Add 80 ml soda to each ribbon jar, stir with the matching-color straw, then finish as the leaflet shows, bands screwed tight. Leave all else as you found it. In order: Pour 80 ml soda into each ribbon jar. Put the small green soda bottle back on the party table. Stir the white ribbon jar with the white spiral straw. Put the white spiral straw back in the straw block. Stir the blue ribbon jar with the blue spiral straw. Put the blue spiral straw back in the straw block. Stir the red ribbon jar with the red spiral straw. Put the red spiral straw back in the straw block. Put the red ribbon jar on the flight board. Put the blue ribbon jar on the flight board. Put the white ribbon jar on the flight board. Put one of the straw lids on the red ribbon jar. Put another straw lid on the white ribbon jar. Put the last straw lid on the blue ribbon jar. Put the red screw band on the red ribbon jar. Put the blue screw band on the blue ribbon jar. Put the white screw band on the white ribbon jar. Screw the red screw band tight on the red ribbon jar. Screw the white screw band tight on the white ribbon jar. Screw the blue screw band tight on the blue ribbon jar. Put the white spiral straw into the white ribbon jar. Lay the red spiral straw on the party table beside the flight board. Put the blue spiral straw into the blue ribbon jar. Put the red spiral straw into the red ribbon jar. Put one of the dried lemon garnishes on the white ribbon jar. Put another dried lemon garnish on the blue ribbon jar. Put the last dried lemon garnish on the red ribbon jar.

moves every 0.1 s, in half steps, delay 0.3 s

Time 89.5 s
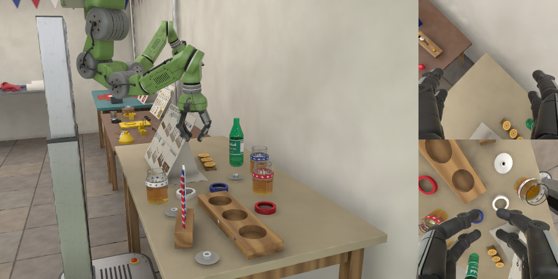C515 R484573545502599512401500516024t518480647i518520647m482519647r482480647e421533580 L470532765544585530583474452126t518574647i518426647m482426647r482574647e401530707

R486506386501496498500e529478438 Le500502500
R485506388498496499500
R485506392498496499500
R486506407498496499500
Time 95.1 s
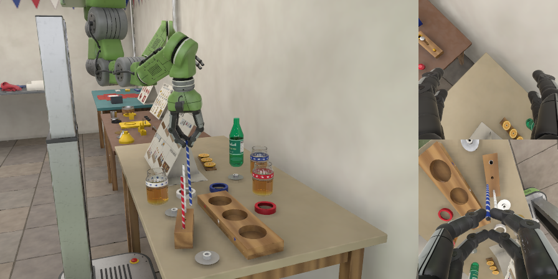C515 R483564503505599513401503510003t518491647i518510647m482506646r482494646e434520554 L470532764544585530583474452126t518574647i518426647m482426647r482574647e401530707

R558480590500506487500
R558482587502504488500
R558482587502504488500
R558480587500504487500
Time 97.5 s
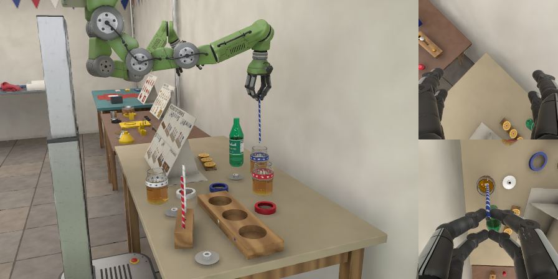C515 R546551622496599511409501459003t518491647i518509647m482506646r482494646e474508601 L470532765544585530583474452126t518574647i518426647m482426647r482574647e400530707

R497498496i502490496
Ri502490496e503482499
Ri502490496
Ri502490496
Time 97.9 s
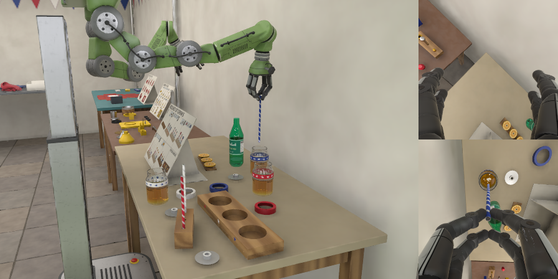C515 R547551625494599514409500458003t518491647i518510647m482506646r482494646e477507602 L470532765544585530583474452126t518574647i518426647m482426647r482574647e400530707

R496502498i502490496
R496520498i502490496
R496544498i502490496
R496570498i502490496
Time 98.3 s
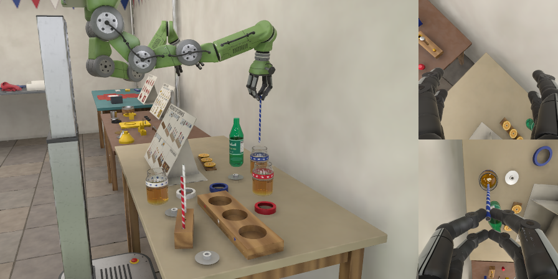C515 R547551625494599514409501458003t518491647i518510647m482506646r482494646e476506602 L470532765544585530583474452126t518574647i518426647m482426647r482574647e400530707

R499586497i502490496
R499592497i502490496
R499590497i502490496
R498572499i502490496
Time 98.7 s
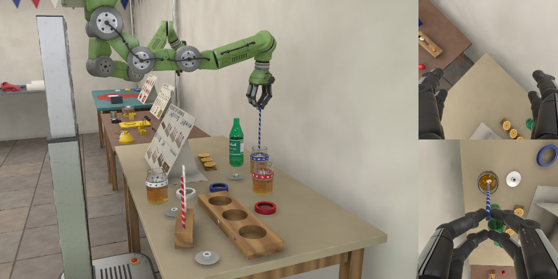C515 R547563625494599514409500458003t518491647i518510647m482506646r482494646e476512602 L470532765544585530583474452126t518574647i518426647m482426647r482574647e400530707

R497548501i502490496
R495522513i502490496
R490506522i502490496
R476498507i502490496
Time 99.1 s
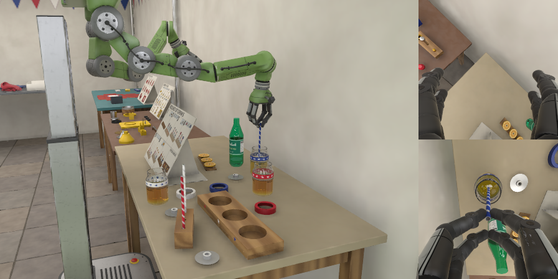C515 R548581624494599514409500458003t518491647i518510647m482506646r482494646e475520602 L470532765544585530583474452126t518574647i518426647m482426647r482574647e400530707

R464498483i503490496
R482498461i503490496
R509498453i503490496
R537498470i503490496
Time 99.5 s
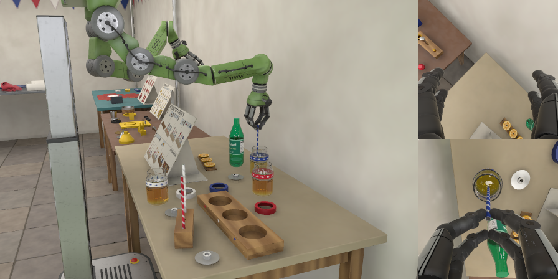C515 R545583627495599514409501458003t518491647i518510647m482506646r482494646e473523603 L470532765544585529583474452126t518574647i518426647m482426647r482574647e400530707

R549500497i503490496
R540498528i503490496
R515498549i503490496
R482496547i503490496
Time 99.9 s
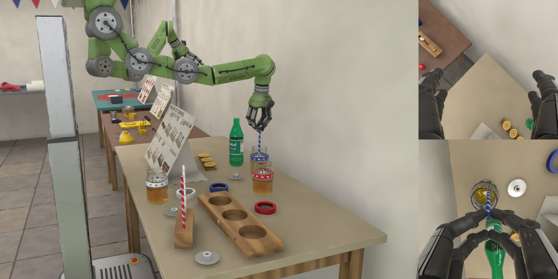C515 R548582620494599514409501458003t518491647i518510647m482506646r482494646e474523599 L470532765544585530583474452126t518574647i518426647m482426647r482574647e401530707

R454494532i503490496
R445496498i503490496
R453498468i503490496
R482500449i503490496
